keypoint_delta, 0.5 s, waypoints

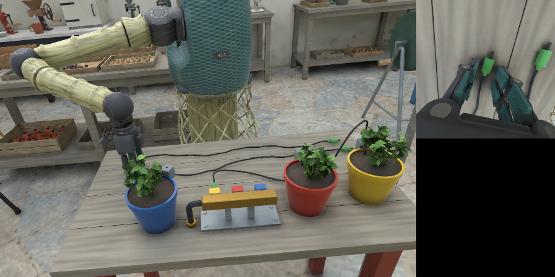R -293 564 757, 0 100 -1, 9 1 100, 34. Camera 588, -4 52 85, 100 8 0

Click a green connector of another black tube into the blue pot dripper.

R500499500503501531498500467
